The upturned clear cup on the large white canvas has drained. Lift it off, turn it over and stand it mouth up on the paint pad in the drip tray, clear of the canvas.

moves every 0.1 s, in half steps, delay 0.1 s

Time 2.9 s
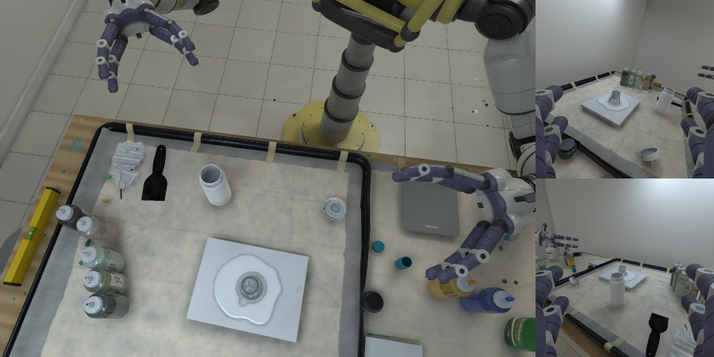C567 R414676410541507409409498458202t529383735i529616735m471616735r471384735e423745567 L583684301404510476474479594202t529617735i529383734m471383734r471617734e721752390

hold
R500494500e498492504 L500494500
R500482500e494472511 L500482500e503480500
R500466500e491452516 L500466500e506462500
R500454500e488442516 L500454500e507450496
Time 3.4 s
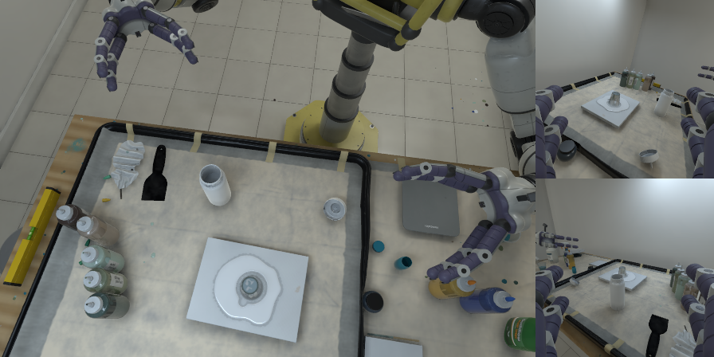C567 R414672410541507409409498458202t529383735i529616735m471616735r471384735e422740568 L583679301404510476474479594202t529617735i529383734m471383734r471617734e722748390

R500446500e485438513 L500446500e508446491
R501450501e490446509 L501452501e505452493
R499456501e495452510 L500456500e503456500
R499464501e500456508 L500462500e501460504
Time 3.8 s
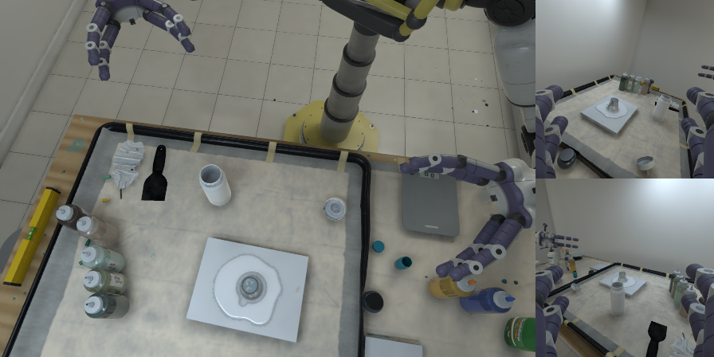C567 R414661410541507409409498458202t529383735i529616735m471616735r471384735e419727571 L583669301404510476474479594202t529617735i529383734m471383734r471617734e723737389

R500464500e500456508 L500462500e501460504
R500468500e502458509 L500470500e500464508
R500482500e502472509 L500484500e501476510
Re501490507
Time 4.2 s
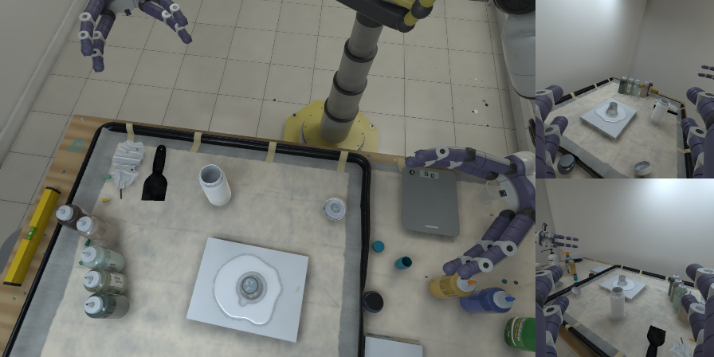C567 R414655411541507409409498458202t529383735i529616735m471616735r471384735e420719573 L583662301404510476474479594202t529617735i529383734m471383734r471617734e723729390

hold
hold
hold
hold
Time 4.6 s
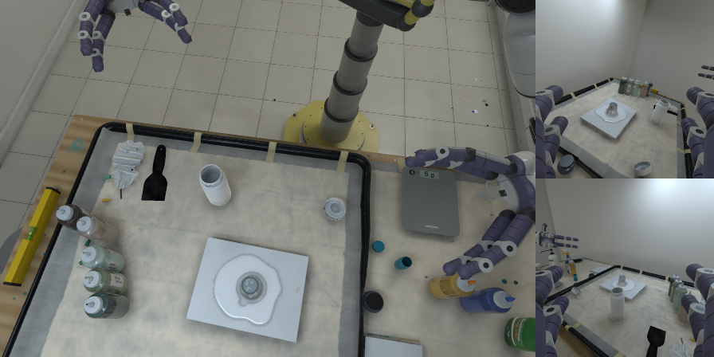C567 R414655410541507409409498458202t529383735i529616735m471616735r471384735e420719573 L583663301404510476474479594202t529617735i529383734m471383734r471617734e723730390

R500500500 Le520484501
Le541466501
Le552454499
Le554452500
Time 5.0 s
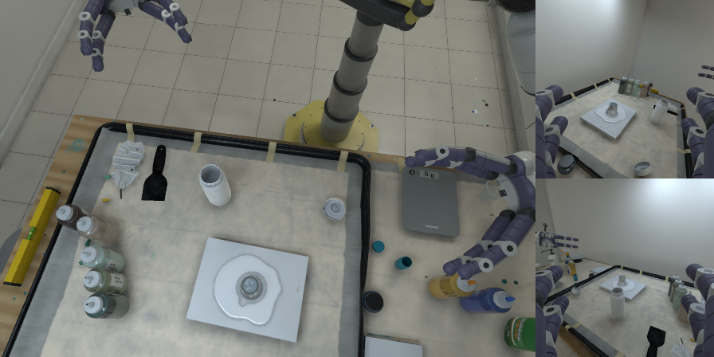C567 R414655411541507409409498458202t529383735i529616735m471616735r471384735e420719573 L583662301404510476474479594202t529617735i529383734m471383734r471617734e731723390

Le550452499
Le537464499
hold
hold
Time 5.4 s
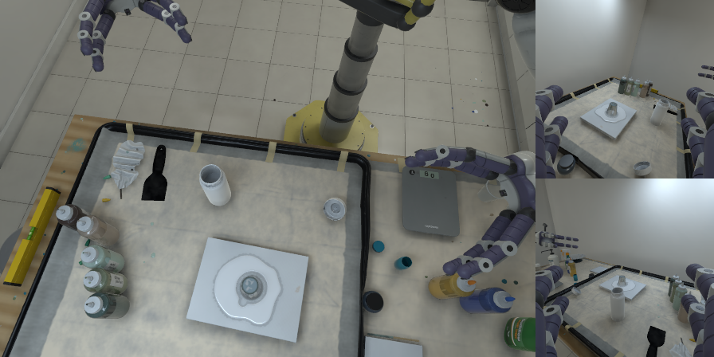C567 R414655410541507409409498458202t529383735i529616735m471616735r471384735e420719573 L583663301404510476474479594202t529617735i529383734m471383734r471617734e738716389

hold
L485506495502498496500t500489500i500511500m500511500r500489500
L465512491502496490500t500488500i500512500m500512500r500488500
L443518484504496486500t500490500i500511500m500511500r500489500
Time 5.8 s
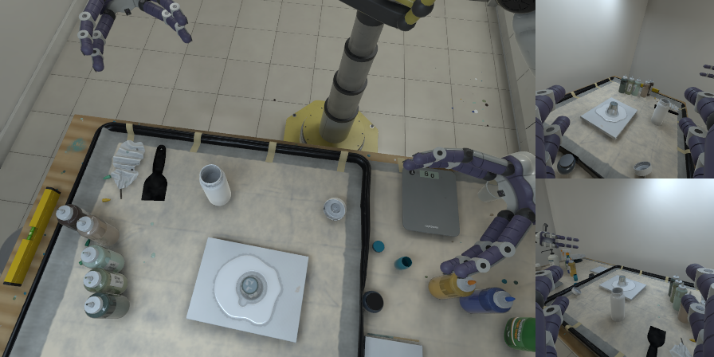C567 R414655410541507409409498458202t529383735i529616735m471616735r471384735e420719573 L579664300404514475472479594188t529607735i529393735m471393735r471607735e739712385

L430520482504494483500t500494500i500511500m500511500r500489500
R500500500 L430520479504494483500t500495500i500511500m500511500r500489500
L436518482504494483500t500494500i500511500m500511500r500489500
L437516484504494486500t500493500i500511500m500511500r500489500e489418416
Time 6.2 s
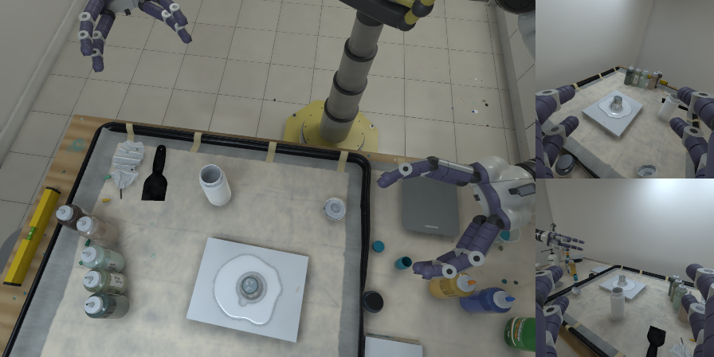C567 R414655410541507409409498458202t529383735i529616735m471616735r471384735e419719573 L564669296408526472466479592167t529599735i529406735m471406735r471594735e738698367

L444514485503496489500t500492500i500511500m500511500r500489500e486426427
L453512486503496489500t500492500i500511500m500511500r500489500
L457510485502496490500t500492500i500511500m500511500r500489500
L455512486502498490500t500491500i500510500m500510500r500490500e444512456
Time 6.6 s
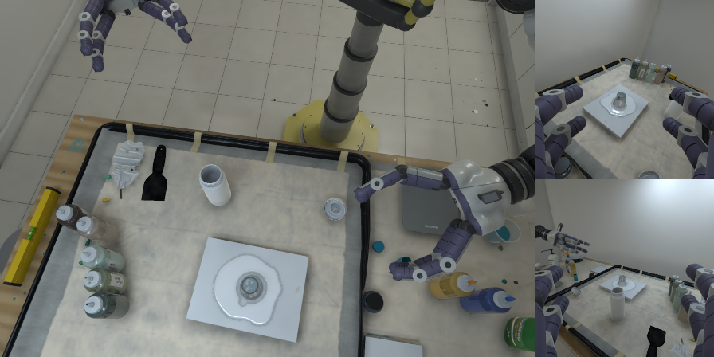C567 R414655410541507409409498458202t529383735i529616735m471616735r471384735e419719573 L553672292411534469461480590142t529588735i529420735m471420735r471580735e732687353

L451514487502498490500t500491500i500505500m500505500r500495500e419544460
L444514485503496489500t500491500i500504500m500504500r500496500e409550458
L440514484503496489500t500491500i500502500m500502500r500498500e408532454
L436514482504496486500t500496500i500511500m500511500r500489500e405520451
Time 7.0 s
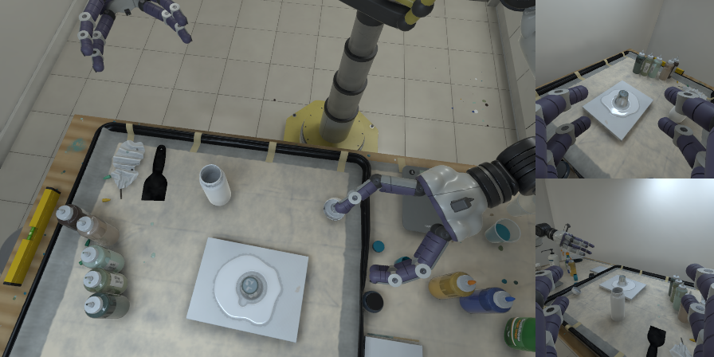C567 R414655410541507409409498458202t529383735i529616735m471616735r471384735e419719573 L542675289415542468458481589124t529576735i529427735m471427735r471573735e714695343

L432516480504494486500t500497500i500501500m500501500r500499500
L423518480504494486500i500498500m500498500r500502500
L415522477504494483500
L408522475504492480500
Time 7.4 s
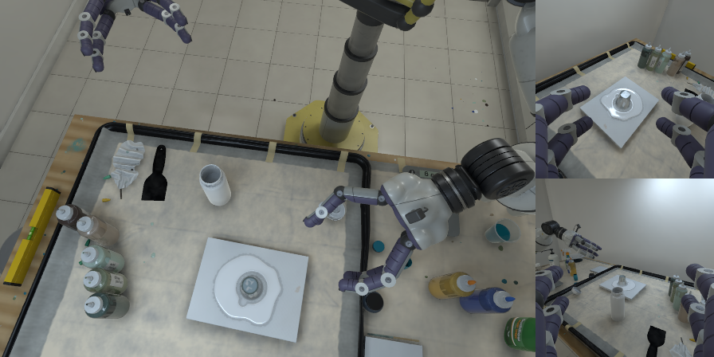C567 R414655410542507409409498458202t529383735i529616735m471616735r471384735e419719573 L526680284421552467453484587120t529573735i529428735m471428735r471572735e690698333

L402526475505492479500
L402530475505492479500
L404534473505490479500
L402538472506490476500e358480479
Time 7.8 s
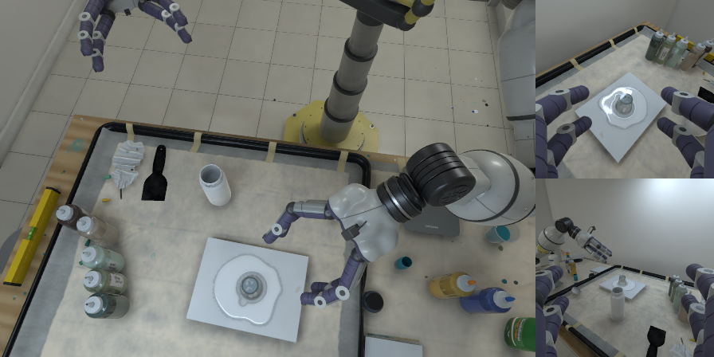C567 R414655410542507409409498458202t529383735i529616735m471616735r471384735e419719573 L505687278433565466446488583120t529573735i529427735m471427735r471572735e660695324

L405544472506490476500e359476486
L410552471506490473500e363470493
L425556473506488473500
L442554480506490476500
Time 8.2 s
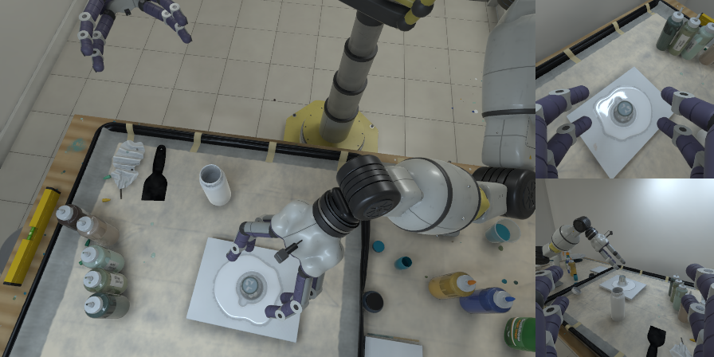C567 R414655410541507409409498458202t529383735i529616735m471616735r471384735e419719573 L487698272449579466439494579120t529573735i529427735m471427735r471572735e631688322

L464546487502492482500
L479538489501494486500
L492524494499496493500
L499510499499498499500
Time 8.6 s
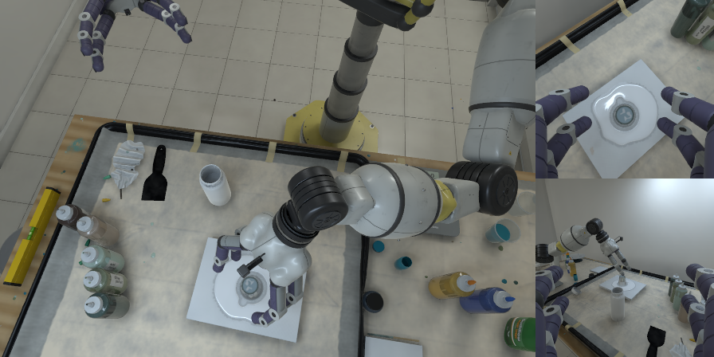C567 R414655410541507409409498458202t529383735i529616735m471616735r471384735e420719573 L482707270460585466435500576120t529573735i529427735m471427735r471572735e619684323

hold
hold
hold
hold
